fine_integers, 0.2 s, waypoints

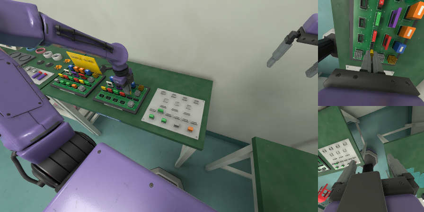R 570 -186 321, 0 0 -100, 0 -100 0, 94. L 417 379 76, 0 -1 -100, 99 12 0, 8. Camera 114 34 541, 51 26 -82, 46 -89 0
57006,-18596,32068,31414,1,9,9400,41719,37892,7575,20828,23472,-88,787

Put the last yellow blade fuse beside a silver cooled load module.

57045,-18663,32036,31416,0,5,9400,41767,38472,5859,20857,23512,27,0
